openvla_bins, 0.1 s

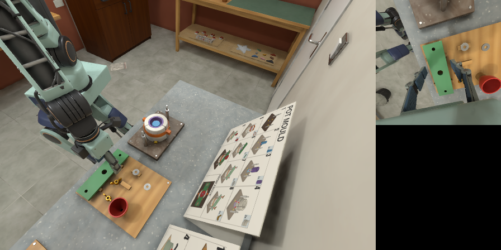R -282 134 608, -7 61 79, 87 43 -26, 74. Base. Camera 1482, 6 -61 -79

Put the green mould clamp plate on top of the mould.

128 129 130 128 128 128 136 128 128 128
